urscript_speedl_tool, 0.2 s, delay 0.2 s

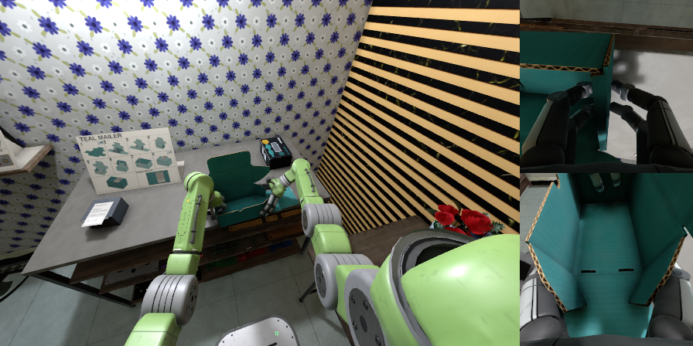R -2 694 506, -73 64 -23, -30 0 95, 126, tips 19 -73 146, 18 75 146, -18 67 147, -18 -70 147. L -199 675 452, 1 96 27, -95 10 -30, 8, tips 19 13 143, 18 -11 142, -18 -9 143, -18 12 143. Base. Camera 1523, 0 70 71, 100 0 0

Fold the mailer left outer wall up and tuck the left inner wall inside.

speedl(in_tool([0.001, -0.005, 0.006, 0.00, 0.00, 0.00]), a=5) # right
rq_move(0) # right
set_thumb([0.000, -0.012, -0.001]) # right
set_index([0.000, 0.017, -0.007]) # right
set_middle([0.002, 0.006, -0.001]) # right
set_ring([0.000, -0.006, 0.001]) # right
speedl(in_tool([-0.002, 0.015, -0.009, 0.17, 0.01, -0.04]), a=5) # left
rq_move(255) # left
set_thumb([0.000, 0.000, 0.000]) # left
set_index([0.000, 0.007, -0.003]) # left
set_middle([0.000, 0.008, -0.010]) # left
set_ring([0.000, 0.000, 0.000]) # left
set_base([0.000, 0.000, 0.00])
